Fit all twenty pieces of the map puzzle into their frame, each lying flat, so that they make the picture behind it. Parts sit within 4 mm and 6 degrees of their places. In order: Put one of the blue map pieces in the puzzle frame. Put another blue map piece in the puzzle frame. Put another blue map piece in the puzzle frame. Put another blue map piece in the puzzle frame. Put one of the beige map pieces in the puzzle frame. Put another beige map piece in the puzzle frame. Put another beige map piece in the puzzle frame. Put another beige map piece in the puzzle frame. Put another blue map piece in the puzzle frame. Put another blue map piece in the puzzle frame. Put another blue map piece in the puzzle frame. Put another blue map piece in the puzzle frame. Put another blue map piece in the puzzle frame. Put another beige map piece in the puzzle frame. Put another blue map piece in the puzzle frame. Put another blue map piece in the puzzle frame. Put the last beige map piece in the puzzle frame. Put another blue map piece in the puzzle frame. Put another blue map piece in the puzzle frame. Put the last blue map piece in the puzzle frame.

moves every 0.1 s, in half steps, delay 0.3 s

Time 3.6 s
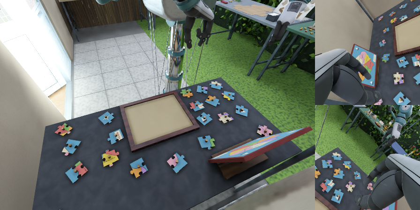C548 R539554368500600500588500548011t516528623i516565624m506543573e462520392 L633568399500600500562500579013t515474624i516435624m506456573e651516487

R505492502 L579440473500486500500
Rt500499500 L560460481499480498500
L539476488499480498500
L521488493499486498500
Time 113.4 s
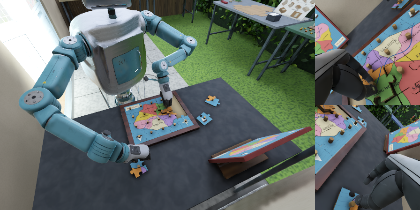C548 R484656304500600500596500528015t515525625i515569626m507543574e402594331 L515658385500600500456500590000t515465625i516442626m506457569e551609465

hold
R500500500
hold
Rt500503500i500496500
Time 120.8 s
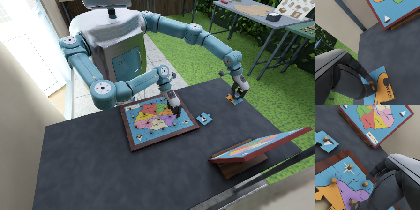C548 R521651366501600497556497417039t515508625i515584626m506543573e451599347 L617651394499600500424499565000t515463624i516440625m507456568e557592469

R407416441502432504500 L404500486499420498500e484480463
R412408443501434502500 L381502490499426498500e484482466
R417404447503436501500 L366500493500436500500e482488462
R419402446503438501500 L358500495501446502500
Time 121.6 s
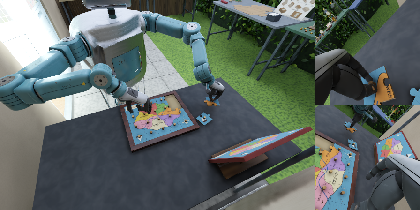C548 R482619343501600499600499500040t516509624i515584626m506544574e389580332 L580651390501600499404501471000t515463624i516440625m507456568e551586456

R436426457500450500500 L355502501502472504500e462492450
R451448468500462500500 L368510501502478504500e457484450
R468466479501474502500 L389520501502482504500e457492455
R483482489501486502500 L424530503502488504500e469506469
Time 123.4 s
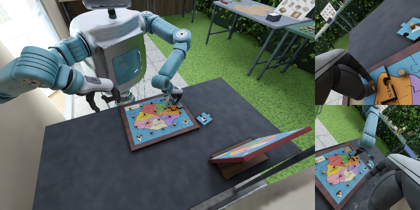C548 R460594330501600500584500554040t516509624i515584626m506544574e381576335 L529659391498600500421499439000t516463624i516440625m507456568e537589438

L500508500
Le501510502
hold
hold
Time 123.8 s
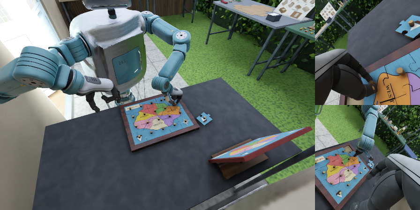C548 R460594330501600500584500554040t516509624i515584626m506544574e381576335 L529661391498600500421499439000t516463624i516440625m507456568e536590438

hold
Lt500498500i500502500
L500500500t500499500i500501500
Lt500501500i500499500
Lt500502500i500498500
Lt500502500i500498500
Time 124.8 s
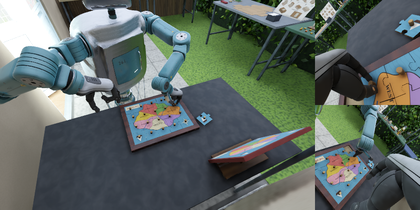C548 R460594330501600500584499554040t516509624i515584626m506544574e381576335 L529661391498600500421499439004t515466625i516437625m507456568e536591438

L574460460500542500500m500501503
L598476447499556498500m500500502e515466515
L612490442499564498500m500499502e517476518
L615498440499566498500e517492518
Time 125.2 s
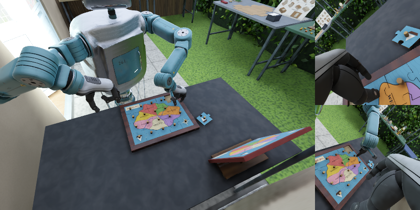C548 R460594330501600500584499554040t516509624i515584626m506544574e381576335 L538653387498600500412499453015t515474625i516432625m507457572e539586440

L612506442499564498500e515506515
L592524452499552498500e507520510
L568542465497540499500m500500501e501532502
L537546480497524499500
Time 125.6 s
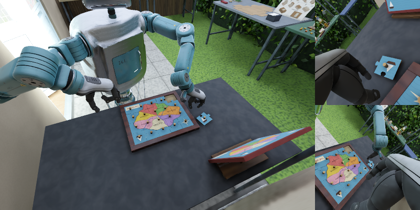C548 R460594330501600500584500554040t516509624i515584626m506544574e381575335 L558652376499600501400499491015t515475625i516432625m507457573e541583442

L515538490
L503522496
hold
hold
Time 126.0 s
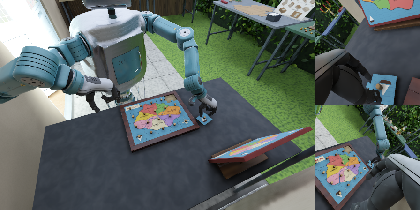C548 R460594330501600500584500554040t516509624i515584626m506544574e381575335 L570659369500600501401500515015t515475625i516432625m507457574e541588443

hold
L500508500t500494500i500504500
L500514500
L498516501t500494500i500504500
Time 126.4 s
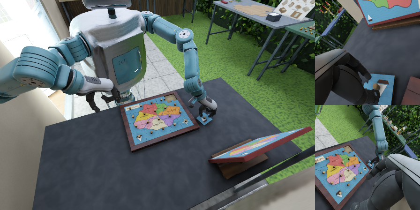C548 R460594330501600500584500554040t516509624i515584626m506544574e381575335 L570661369500600500401500515015t515475625i516432625m507457574e541590443

L500514500t500495500i500504500
L500510500t500495500i500504500
L500506500t500495500i500505500
Lt500495500i500505500
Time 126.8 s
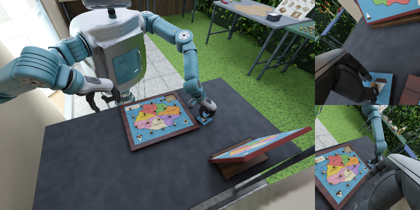C548 R460594330501600500584500554040t516509624i515584626m506544574e381575335 L570664369500600500401500515007t515469625i516436625m507457574e540591442

L500502500t499495500i500505500
Lt500497499i500503499m500500499
Lt501496498i501504498m500500497
hold
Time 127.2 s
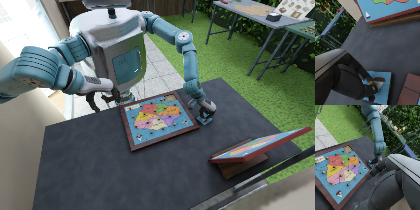C548 R460594330501600500584499554040t516509624i515584626m506544574e381575335 L570665369500600500401500515001t515464625i516440626m507457574e540592442

L500498500t500496498m500500497
L498480501500504500500i500503499m500500497
L495460503500510500500
L486442512500532500500
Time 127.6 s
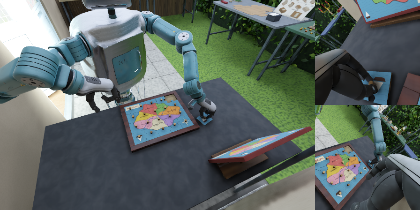C548 R460594330501600500584500554040t516509624i515584626m506544574e381575335 L570665369500600500401500515000t516464624i516441625m507456572e540592442

L475436521498552501500e555438568
L469452526498566501500e554444578
L465478528500572500500e544468572
L463494529500574500500e537484573
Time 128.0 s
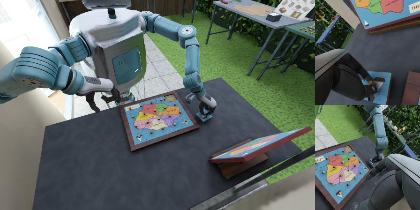C548 R460594330501600500584499554040t516509624i515584626m506544574e381575335 L568656371500600500405500531000t515464624i516441625m507456569e545587447

L465498528501574502500e530488568
L466500530501574502500e524490560
L465500528501574502500e518492550
L465500528500574500500e513490541
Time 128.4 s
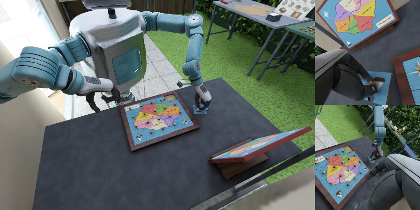C548 R460594330501600500584499554040t516509624i515584626m506544574e381575335 L561651376501600499432501573000t515464624i516441625m507456569e555579462

L463500529501574502500
L465500528501574502500
L467498527500574500500
L465500528500574500500
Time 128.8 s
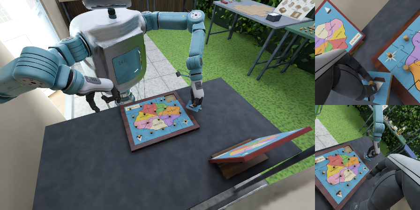C548 R460594330501600500584499554040t516509624i515584626m506544574e381575335 L552652384500600500486500599000t515464624i516441625m507456569e559576474

L465502528500574500500
L465502528501576502500
L463500529501576502500
L463500529500576500500e496526484
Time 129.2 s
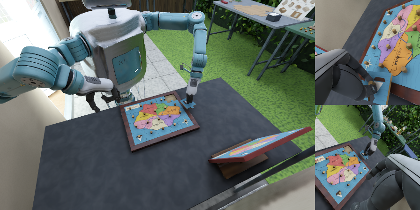C548 R460594330501600500584499554040t516509624i515584626m506544574e381575335 L546651389500600500531500595000t515464624i516441625m507456569e561580478

L465500528500574500500e494516476
L464500526500574500500e492512468
L464500526500574500500e490512465
L465500528500574500500e489508463
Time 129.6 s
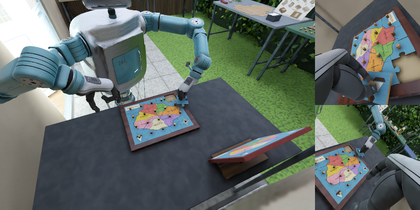C548 R460594330501600500584500554040t516509624i515584626m506544574e381575335 L538651396500600500580500560000t515464624i516441625m507456569e560588477

L465500528500574500500e488504461
L465504528500574500500e485504460
L467508527500572500500e485504460
L469516523500562500500
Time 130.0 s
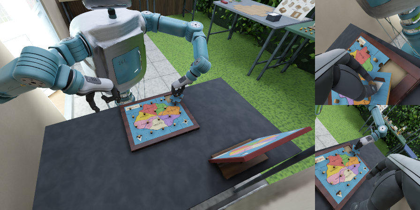C548 R460594330501600500584500554040t516509624i515584626m506544574e381575335 L532651401500600500598500518000t515464624i516441625m507456569e558590472

L477524520502550499500
L484528513502534499500
L490526507500520500500t501497499m500500499
L495516503500508500500
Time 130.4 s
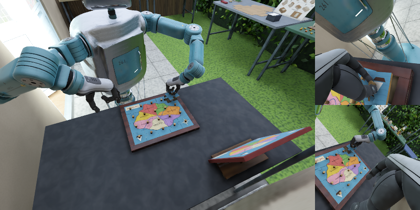C548 R460594330501600500584500554040t516509624i515584626m506544574e381576335 L525654406500600499595500470000t515464624i516441625m507456569e555591464

L498506501
hold
hold
L502500499503500496500
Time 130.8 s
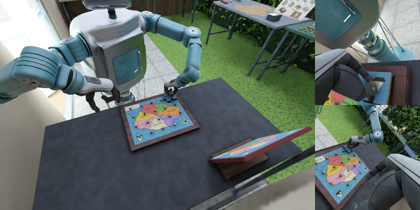C548 R460594330501600500584500554040t516509624i515584626m506544574e381576335 L523658408500600500591500458001t515464624i516441625m507456569e554594461

L501498497506500490500
L500498496508500489500
L500498496506500490500
L501502497503498494500
L501506497
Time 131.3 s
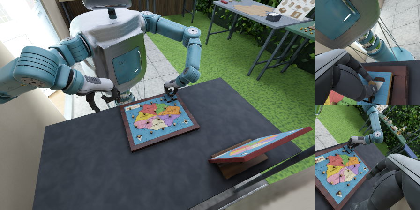C548 R460594330501600500584500554040t516509624i515584626m506544574e381576335 L524658408503600502591498458001t515464624i516441625m507456568e553593460

L500510500
L500508500
L497504499500498500500
L500504500496496509500
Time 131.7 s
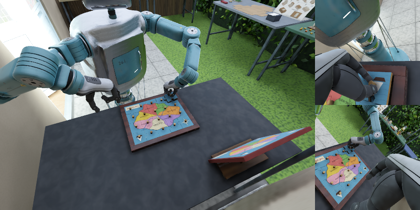C548 R460594330501600500584500554040t516509624i515584626m506544574e381576335 L524658407508600505591495458001t515464624i516441625m507456568e552593458

L505508502491498521500e506514519
L509510504493500520500
L505510504
L501508502499500503500
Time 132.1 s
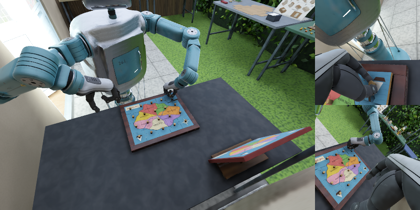C548 R460594330501600500584499554040t516509624i515584626m506544574e381576335 L523660407506600504591497460001t515464624i516441625m507456568e552594458

hold
hold
hold
Lt500499500i500502500
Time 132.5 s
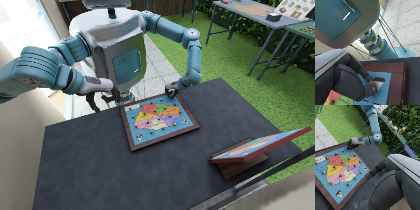C548 R460594330501600500584499554040t516509624i515584626m506544574e381575335 L524662407496600501591504460001t515464624i516441625m507456568e553596461

Lt500501500i500499500
hold
L500500500t500502500i500498500
Lt500502500i500498500
L500496500t500504500i499496500
L502482504t500510500i499491500m500500502
L507464510t500515500i500486500
L523440526499500498500t500518500i500483500
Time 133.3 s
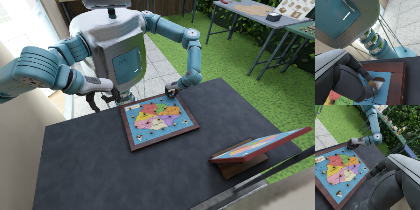C548 R460594330501600500584499554040t516509624i515584626m506544574e381575335 L524661407496600501591504460005t515467624i516438625m507456568e553596461

L536420542501500497500t500516500i500485500m499500502e527450549
L540402549501500497500i500491500m499500504e526440552
L538398545501500497500e520442553
L533408539501500497500
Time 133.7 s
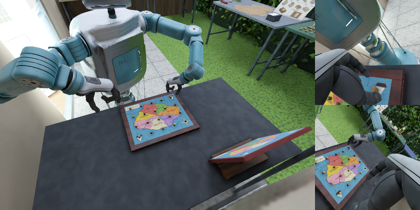C548 R460594330501600500584499554040t516509624i515584626m506544574e381575335 L528652411497600500592503460029t515483624i515422625m507456570e555593464

L526424531
L519448522
L511468512499500498500
L506486506
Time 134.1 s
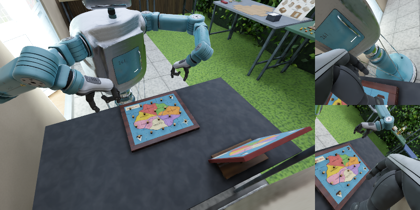C548 R460594330501600500584499554040t516509624i515584626m506544574e381575335 L535632420499600500592501460039t515490624i515416625m506456574e560581475

hold
hold
hold
hold
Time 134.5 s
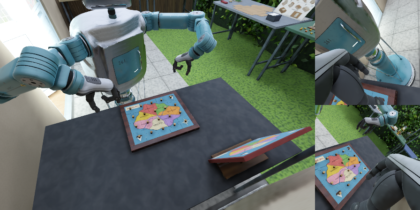C548 R460594330501600500584499554040t516509624i515584626m506544574e381575335 L537626422500600499592500460039t515490624i515416625m506456574e560578479

hold
hold
hold
hold
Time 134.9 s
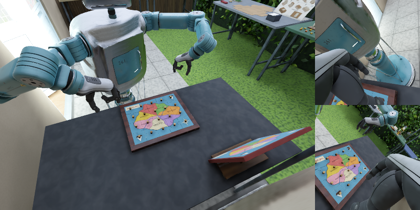C548 R460594330501600500584499554040t516509624i515584626m506544574e381575335 L538626422500600500592500460039t515490624i515416625m506456574e560578478

hold
hold
hold
hold
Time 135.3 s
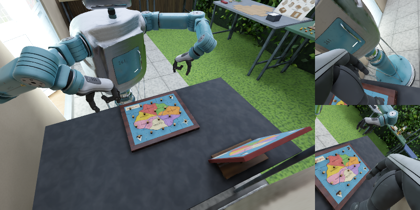C548 R460594330501600500584499554040t516509624i515584626m506544574e381575335 L538626422500600500592500460039t515490624i515416625m506456574e560578478

done
